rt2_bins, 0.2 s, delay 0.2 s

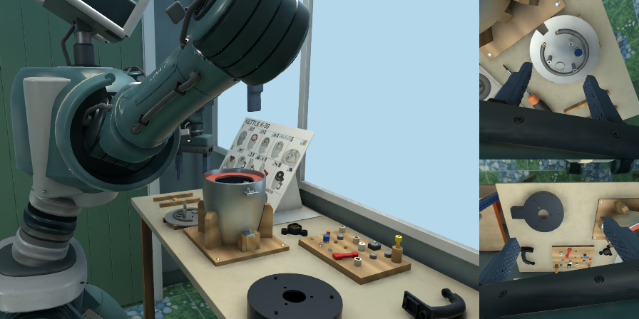R 218 -244 1163, 3 1 -100, -22 97 0, 110. L 318 201 919, 0 0 -100, -71 71 0, 68. Base. Camera -63 -829 1207, 45 87 -21, 89 -46 1

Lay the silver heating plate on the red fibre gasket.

0 128 128 128 128 128 128 0 127 129 123 128 126 124 97 128 128 128
